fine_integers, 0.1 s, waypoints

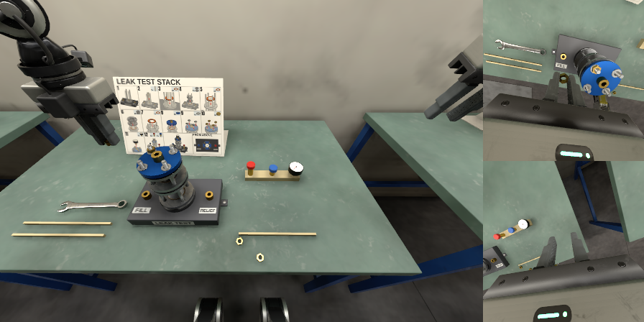R 401 -390 1125, 25 -5 -97, -20 -98 0, 29. L 404 296 1060, 0 0 -100, -3 -100 0, 16. Base. Head 0 46. Camera 121 0 1280, 70 0 -72, 0 -100 0
40105,-38991,112457,30727,-3075,4023,2885,40369,29580,106001,-31371,501,-53,1641,0,0,0,-15,8001

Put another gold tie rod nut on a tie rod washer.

40071,-39025,112531,30703,-3035,4053,2885,38873,24596,109017,-30349,-7882,-40,1300,-1,0,-7,131,8018
